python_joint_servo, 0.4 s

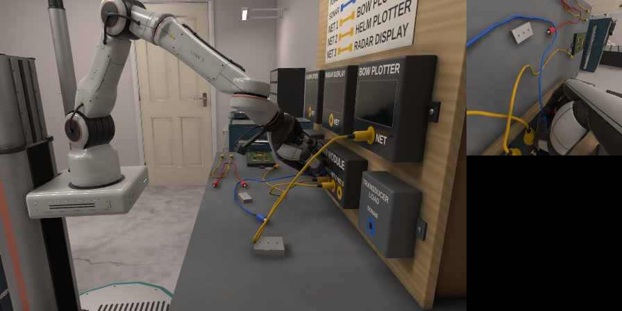R joints 29 26 99 -104 -51 7, 718 -213 938, 79 -26 -56, 5 93 -37, 5, tips 27 47 154, 26 82 156, 9 64 89, -14 62 79, -31 59 72. Torso joints 456. Base. Camera 448 -959 1175, 5 97 -23, 100 -5 -1
arm.servo_j([0.501, 0.462, 1.728, -1.817, -0.897, 0.121])
arm.gripper.move(0.005)
arm.move_thumb(0.027, 0.047, 0.154)
arm.move_index(0.026, 0.082, 0.156)
arm.move_middle(0.009, 0.064, 0.089)
arm.move_ring(-0.014, 0.062, 0.079)
arm.move_little(-0.031, 0.059, 0.072)
torso.move(0.456)
base.move(0.000, 0.000, 0.000)

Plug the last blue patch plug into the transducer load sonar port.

arm.servo_j([0.525, 0.306, 1.866, -1.820, -0.916, 0.169])
arm.gripper.move(0.014)
arm.move_thumb(0.026, 0.040, 0.154)
arm.move_index(0.025, 0.092, 0.156)
arm.move_middle(0.009, 0.061, 0.100)
arm.move_ring(-0.014, 0.059, 0.087)
arm.move_little(-0.030, 0.057, 0.079)
